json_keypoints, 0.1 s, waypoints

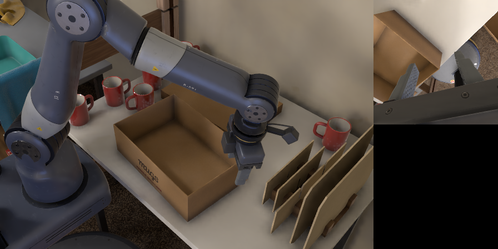R 339 -354 251, 5 15 -99, -57 -81 -15, 61. Base. Camera -147 -693 914, 51 53 -68, 72 -70 0
{"arm": {"points": [333.6, -372.5, 369.4, 362.2, -321.3, 257.2, 316.1, -386.4, 244.8]}, "base": [0.0, 0.0, 0.000]}

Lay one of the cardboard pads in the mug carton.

{"arm": {"points": [340.5, -393.5, 367.5, 371.1, -355.7, 255.6, 335.9, -379.9, 246.3]}, "base": [-0.1, 0.0, 0.000]}
